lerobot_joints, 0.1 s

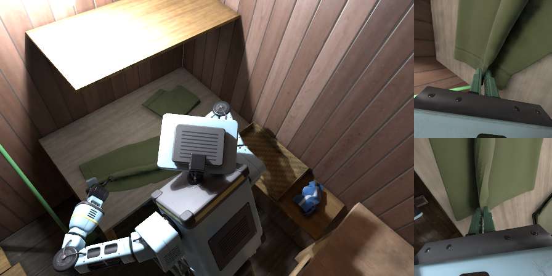R joints 124 35 -105 141 56 -91 27, 401 -134 50, 45 -6 -89, 88 -13 46, 5. L joints 104 64 -87 119 39 -56 -30, 579 279 40, 68 -11 -72, -71 12 -69, 8. Torso joints 338. Base. Camera -203 422 1446, 35 -47 -81, -69 -71 11
{"right_j1.pos": 124.4, "right_j2.pos": 34.8, "right_j3.pos": -105.3, "right_j4.pos": 140.9, "right_j5.pos": 56.0, "right_j6.pos": -91.5, "right_j7.pos": 27.1, "right_grip.pos": 4, "left_j1.pos": 103.5, "left_j2.pos": 63.7, "left_j3.pos": -86.5, "left_j4.pos": 118.7, "left_j5.pos": 39.5, "left_j6.pos": -55.5, "left_j7.pos": -29.6, "left_grip.pos": 7, "t1.pos": 338.1, "forward.pos": 0.0, "left.pos": 0.0, "turn_left.pos": 0.0}

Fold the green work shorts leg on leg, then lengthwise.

{"right_j1.pos": 122.7, "right_j2.pos": 33.7, "right_j3.pos": -106.6, "right_j4.pos": 142.0, "right_j5.pos": 53.8, "right_j6.pos": -92.7, "right_j7.pos": 29.4, "right_grip.pos": 3, "left_j1.pos": 102.2, "left_j2.pos": 64.4, "left_j3.pos": -86.6, "left_j4.pos": 119.6, "left_j5.pos": 37.4, "left_j6.pos": -54.6, "left_j7.pos": -28.1, "left_grip.pos": 5, "t1.pos": 338.1, "forward.pos": -0.1, "left.pos": 0.1, "turn_left.pos": 0.0}
